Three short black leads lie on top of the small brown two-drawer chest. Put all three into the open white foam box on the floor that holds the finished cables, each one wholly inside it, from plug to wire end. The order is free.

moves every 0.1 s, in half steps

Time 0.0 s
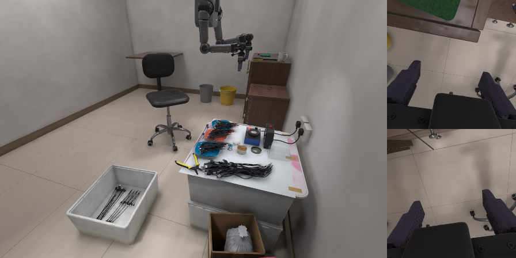C530 R619598728500600500468500405094e531548747 L653581800500600500468500405094e583546853

hold
B497495500
B491484499
B484472499
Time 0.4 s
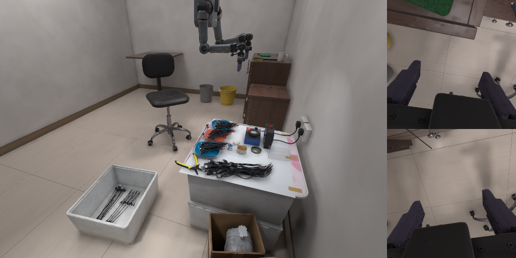C530 R618598727500600500468500405094e528548745 L652581799500600500468500405094e580546851

B480466499
B481468499
B487479499
B497491499
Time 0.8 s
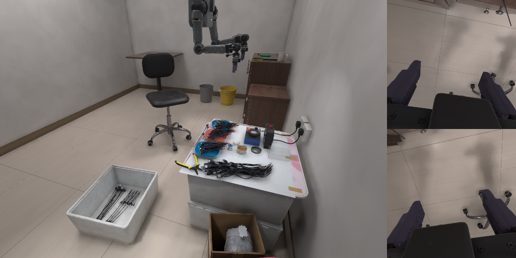C530 R603598714500600500467500406094e517548735 L638582786500600500467500406094e569546841

B509492500
B520483501
B529472501
B535464501
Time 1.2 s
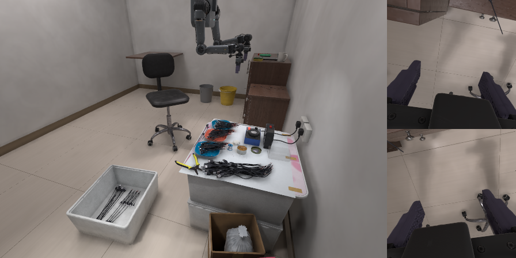C530 R611598704500600500467500405094e521548726 L645581776500600500467500405094e573546832

B538461501
B536462502
B531467502
B522476501
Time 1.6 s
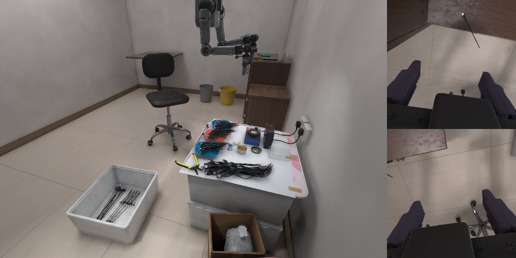C530 R621598683500600500468500405094e531548705 L655581756500600500468500405094e583546811

B512488500
hold
hold
hold
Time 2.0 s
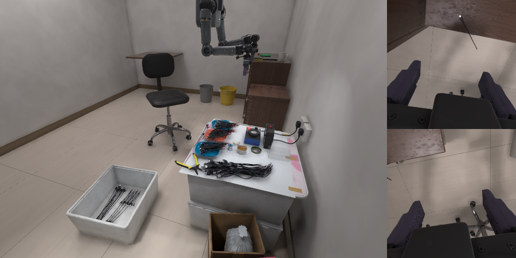C530 R622598683500600500468500405094e533548701 L655581755500600500468500405094e585546808

hold
hold
hold
hold
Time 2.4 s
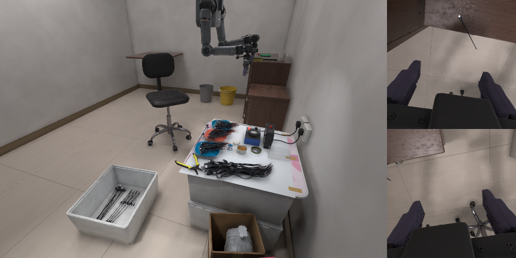C530 R622598682500600500468500405094e533548701 L655581754500600500468500405094e585546808

hold
hold
R517496526501490496500 L528504489499502496500
R535490557503480494487 L557506479497506494487
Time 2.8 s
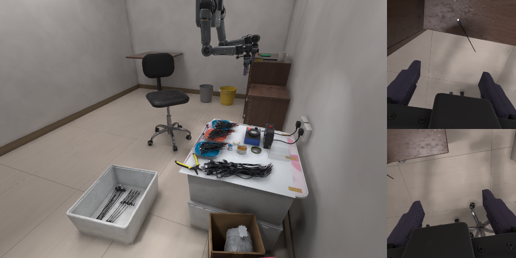C530 R624598686502600501473501404094e534548702 L659582753502600499467500406094e586545807

R551486577503476492500 L580506472495508491500
R556484584501472490474 L591508467493508489474
R553486587502470488500 L591510467493510489500
R553486589502470488461 L589510467494510487461
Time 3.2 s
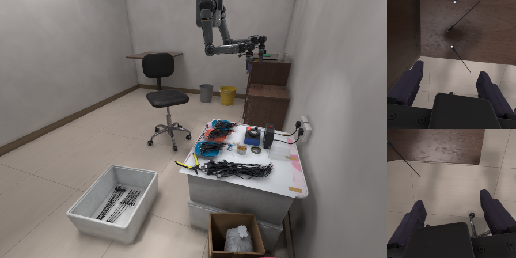C530 R636594704509600503494503400080e540547704 L679584745509599495460498408078e598541800

R555484592502470488500 L591510465494508487500
R557484588502470488469 L593508465496508487470
R556484586500470488500 L591508467496510487500
R552484583499472490500 L587508469496510487500
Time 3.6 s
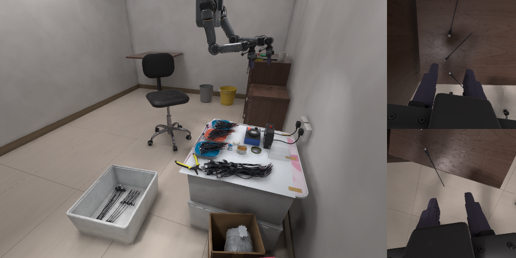C530 R647591722516599505515502401042e549546707 L696586739516598491454499411041e612532793

R545488576499474490500 L576508471495508489500
R540488566499478490500 L566506476495506489500
R530492548501484494500 L551504480497504492500
R522494537501488496500 L538504485497504494500
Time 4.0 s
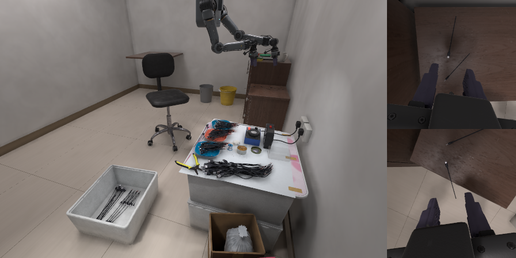C530 R657589737521597507532500405042e557543710 L712588733522597487450500413041e623521788

R512496520 L521502493
R503498506500498498500
hold
hold
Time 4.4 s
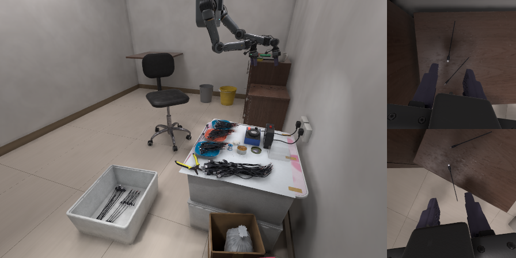C530 R658588739522597508534500406042e559542711 L713588732523596486449500414041e625519787

hold
R500506500 L502504500
R500516500e500516500 L500516500e502514498
R500528500e500532500 L500528498e500530500
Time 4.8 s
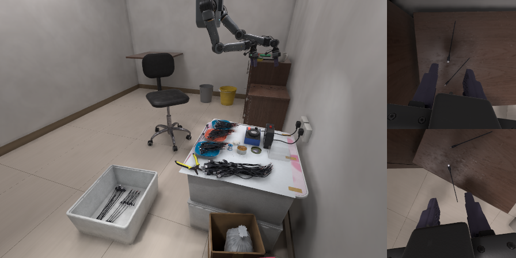C530 R658591739522597508534500406042e559544711 L714591732523596486449500414041e625520787

R498536500e500540500 L498538500e500540500
R500544500e500540500 L500544500e502536498
R500548500e500540498 L500548500e502536498
R500546500e500540498 L500546500e502538498
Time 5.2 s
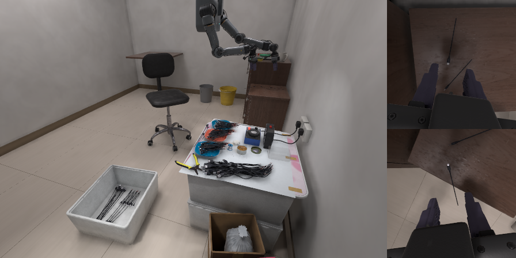C530 R658601739522597508534500406042e559552710 L714601732523596486449500414041e626528787

R500542498e500540500 L500542500e502538500
R500538500e500540502 L500536500e500540500
R500536502e500540500 L500536500e500540500
R500540500e500540500 L500540500e500538498
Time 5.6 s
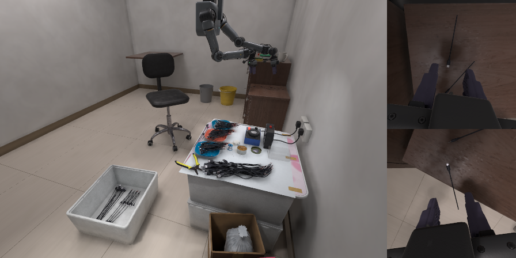C530 R658610739522597508534500406042e559561710 L713609732523596486449500414041e626537787

R500538498e500540500 L500540500e500538500
R500538500e500540500 L500538500e500540500
R500540500e500540500 L500540500e500540500
R500540500e500540500 L500540500e500538500
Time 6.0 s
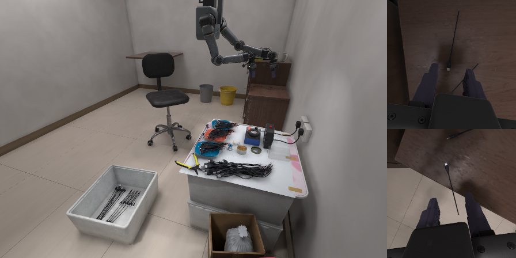C530 R658619739522597508534500406042e558570710 L713619732523596486449500414041e626546787

R500538500e500540500 L500538500e500538500
R500536500e500540500 L500536500e500540500
R500538500e500540500 L500538500e500540500
R500540500e500540500 L500540500e500540500
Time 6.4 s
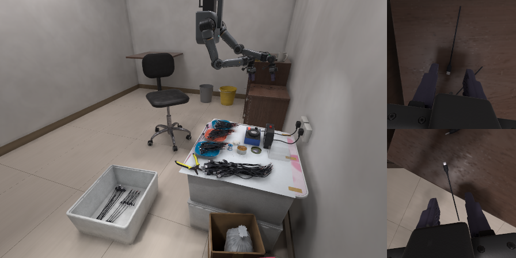C530 R658627739522597508534500406042e558579710 L714627732523596486449500414041e626554787

R500540500e500540500 L500540500e500540500
R500534500e500540500 L500534500e500540500
R500528500e500538502 L500528500e498542502
R500518500e500528502 L500518500e498532502
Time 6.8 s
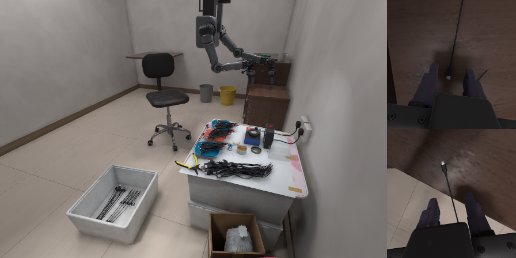C530 R658635738522597508534500406042e559588711 L713634732523596486449500414041e625563787

hold
hold
hold
L500502500
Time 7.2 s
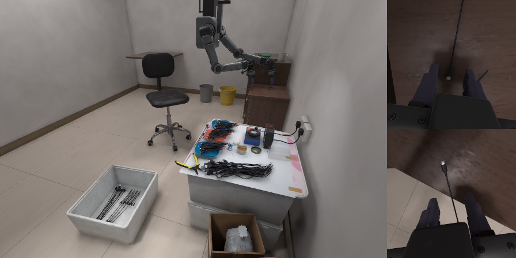C530 R658635739522597508534500406042e559589711 L714634732523596486449500414041e625565787

hold
hold
hold
hold
Re507498491
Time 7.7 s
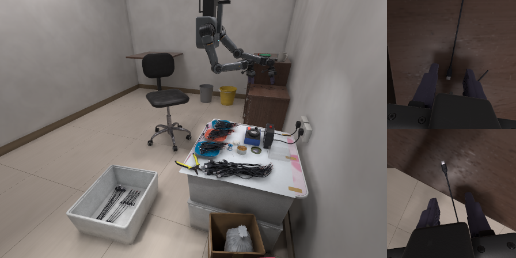C530 R658635739522597508534500406042e559589711 L714634732523596486449500414041e625565787

R502502500500500500488 L500502500500500500489
R517508506501498496500e520494486 L500508500
R538518519501496490500e532490484 L500520500502500502500
R549522524503494488500e536486486 L500526502
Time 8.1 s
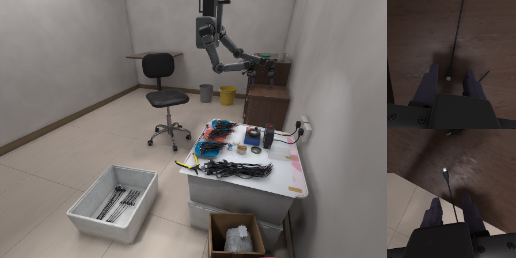C530 R662637741525596508535498407030e563588708 L713637732523596487449500414034e626564786

R553524527504494486500 L502526500
R543526524503494488500 L500530502
R530528516501496492500 L498530500
R515524508501498494500 L498526500502500502500
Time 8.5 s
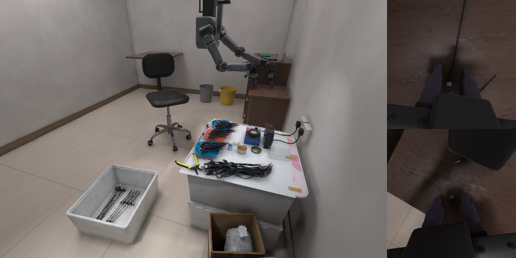C530 R671643745532594511539497408030e571584706 L713643732522597487449500414030e628560785

R506518503 L500520500
R502512498 L502510498500500500500
hold
hold
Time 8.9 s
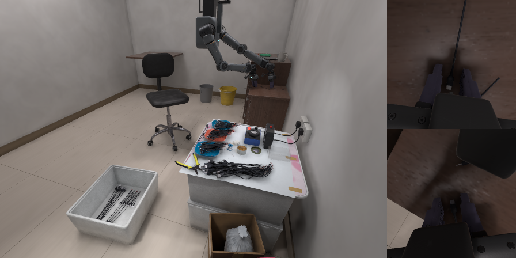C530 R672645746534594511539497408030e571584706 L714646732521597487449500414030e632554782

R500502500500500500470 L498504502500500500470
hold
hold
hold
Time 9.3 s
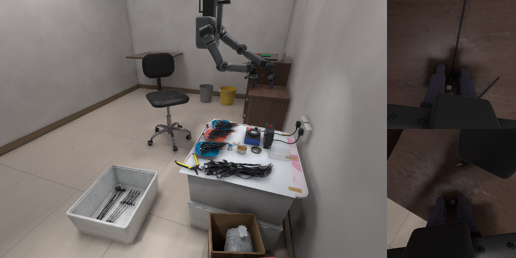C530 R672645746533594512540497408013e571584706 L714646732522597487449500414015e632555782

hold
R500502498
L500502502
R498492500 L500484500
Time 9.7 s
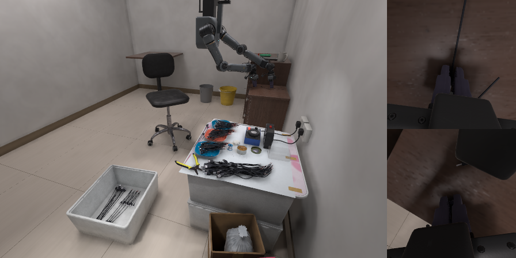C530 R672645746534593511539497408008e571584706 L713646732521597487449500414009e632555782

R498480500 L500458500e478548529
R488464498 L498430500e478548531
R473450493 L500408502e479534524
R455448486 L500398500
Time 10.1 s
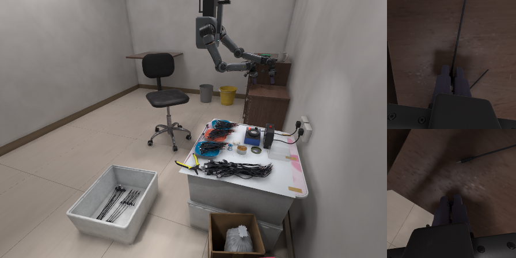C530 R669637745534593511539497408008e567586706 L713631732522597487449500414009e627564788

R442450481 L500400500
R438458480 L500414500
R444466483 L500428500
R463478489 L500454500
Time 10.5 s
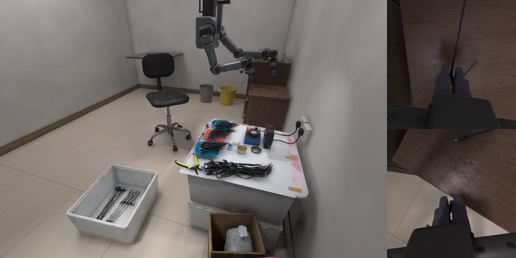C530 R656628741534593511539497408008e554591706 L713612732522597487449500414009e626565788

R486492496 L500482500
R498498500
hold
hold
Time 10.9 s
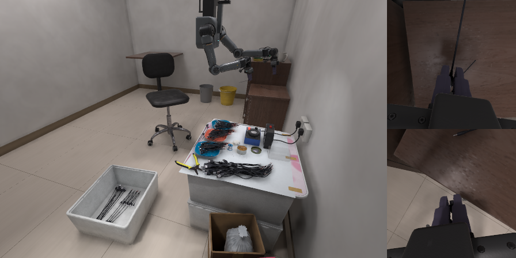C530 R654626740534593511539497408008e553591707 L713610732521597487449500414009e626565788

L500500500
hold
R500502502
hold
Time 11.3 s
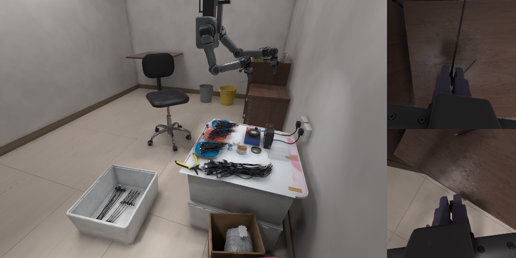C530 R654627741534594511539497408008e553591707 L713610732521597487449500414009e626565788

hold
hold
B500498498
B500492495
B500484490
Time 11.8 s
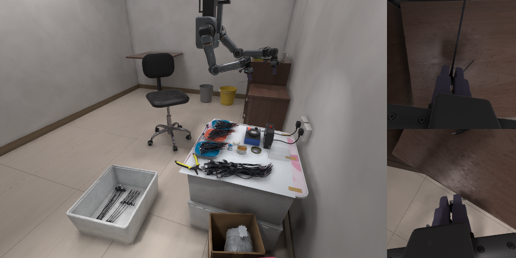C530 R654627738534593511538497408008e552591705 L713609729521597487448500414009e626565786

B500477484
B500470479
B500463476
B499457472
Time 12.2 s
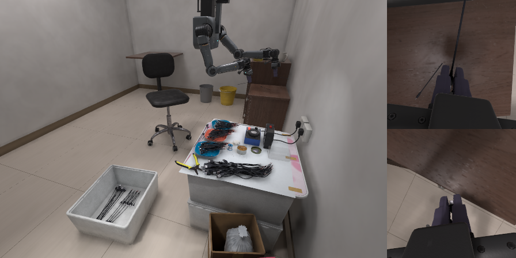C530 R647627716534593509532497405008e544591693 L705609703520597486442500418009e623565768

B499452467
B499447464
B499442461
B498438459
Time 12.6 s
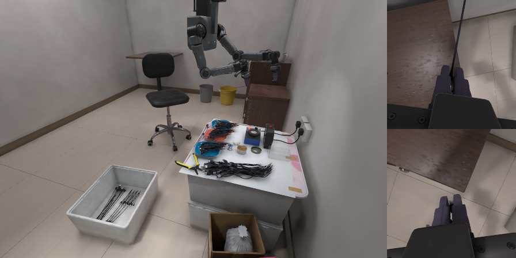C530 R632627681535593505521497402008e528591671 L688609662519597484433500425009e614565737

B498435456
B498433455
B498431454
B498430453
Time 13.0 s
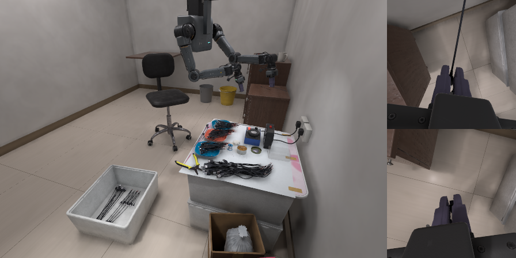C530 R611627646536593500509497400008e504591646 L664609620517597481425500434009e598565700

B498430452
B498431453
B498432455
B498435456
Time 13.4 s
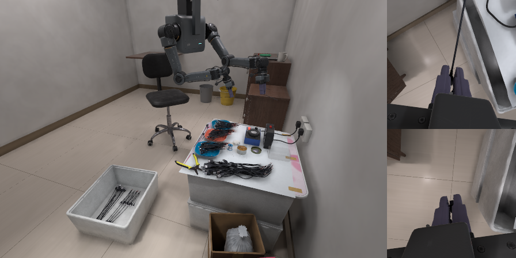C530 R577627604535594495492497400008e475591624 L626610569513597479415500447009e577565663

B498438458
B499441460
B499446464
B499451467
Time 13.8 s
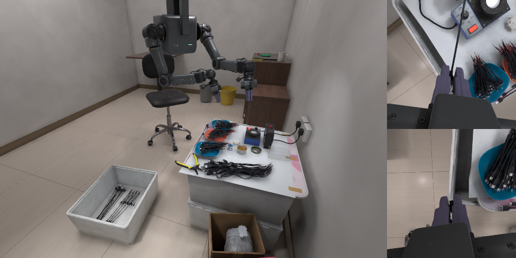C530 R548627577534593490481497402008e448591608 L592609536511597477409500458009e554565635

B499456470
B500462474
B500469479
B500475484
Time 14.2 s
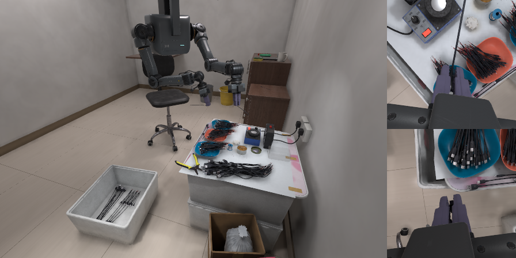C530 R528627561533594488473497404008e430591600 L569610518509597477406500465009e538565618

B500482488
B500490493
B501496497
B504497496
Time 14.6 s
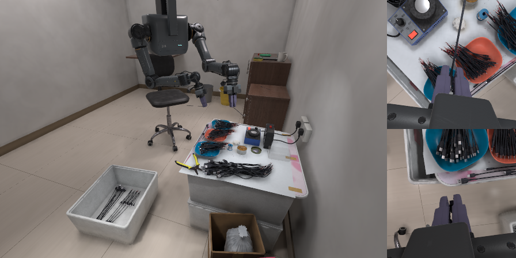C530 R523627558533594487471497404008e424591598 L563610514508597477406500466009e532565613

B510493491
B516487485
B521481479
B527476473
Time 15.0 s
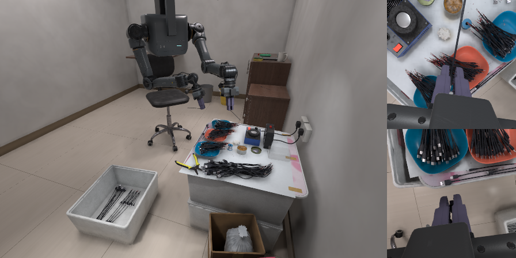C530 R517627545532593485466497406008e421591591 L555610498507597476404500472009e529565601

B532472468
B536468464
B540465460
B543462456
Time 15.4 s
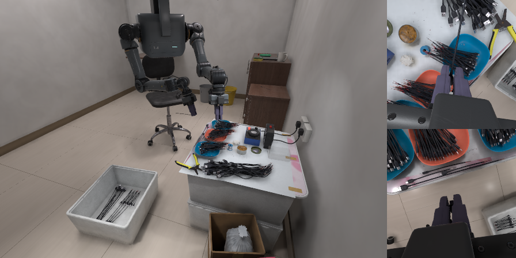C530 R501627516530593482456497410008e411591574 L533610466504597476401500483009e520565572

B546459453
B548456451
B550455450
B551454448
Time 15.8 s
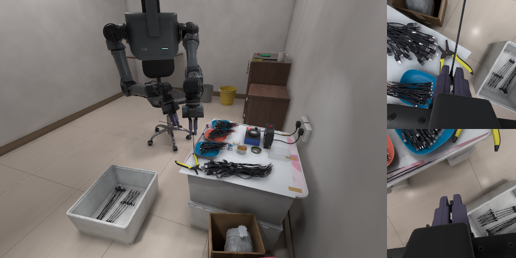C530 R473627481527593477442497418008e394591553 L497610426501597475400500498009e501565535

B551454447
B551453448
B551454449
B549456450
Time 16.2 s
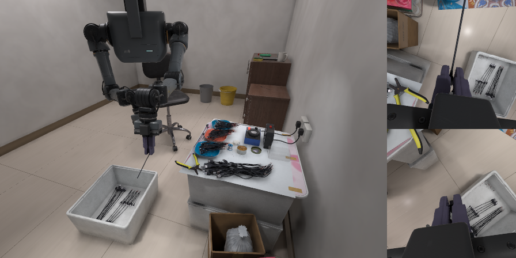C530 R439627449523593473430497429008e372591533 L453609392497597475401500515009e475565498

B546458452
B544461456
B541464459
B537468463
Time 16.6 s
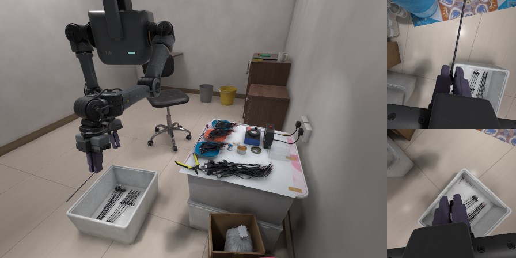C530 R406627428519593470421497439008e351591519 L413609369493597476404500528009e448565470

B533471467
B528476472
B523481477
B517485482
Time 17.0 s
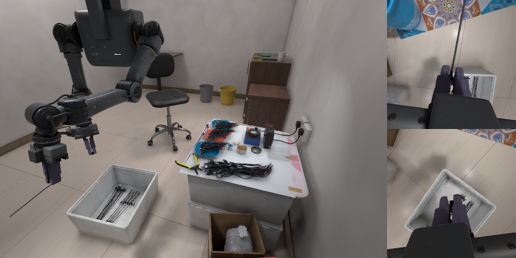C530 R385627417517593469416497446008e337591512 L387609357491597477407500536009e429565454

B512490488
B506495494
hold
hold
